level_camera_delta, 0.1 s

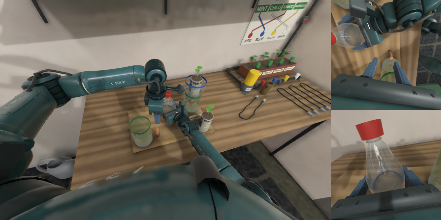R 9 523 490, -46 26 85, 88 -1 48, 85. L -30 421 343, 0 100 1, -7 1 -100, 45. Base. Head 14 48. Camera 1325, 0 75 67, 100 0 0

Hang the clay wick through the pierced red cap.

R500500500500500500498 L491511479499474500500 B500500500
